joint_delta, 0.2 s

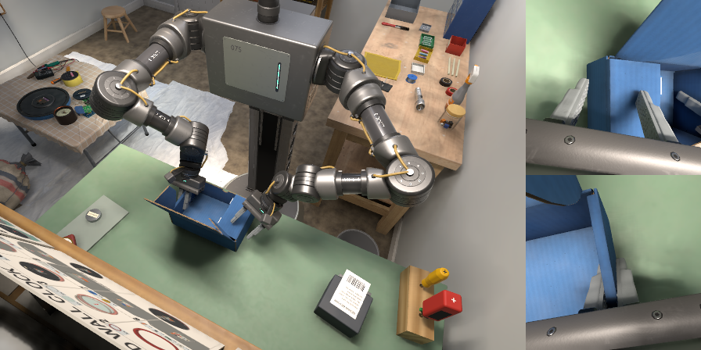R joints 92 3 -128 118 -69 -42 26, 473 -111 35, 49 -2 -87, 0 -100 3, 9. L joints 84 42 -112 125 -30 -35 -36, 493 127 94, 44 -46 -77, -24 -89 40, 60. Torso joints 768. Base. Camera 879 313 922, -58 -20 -79, -39 92 5

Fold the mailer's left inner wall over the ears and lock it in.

R501489496499487500514497 L531407471495412439642501 T499 B500500500
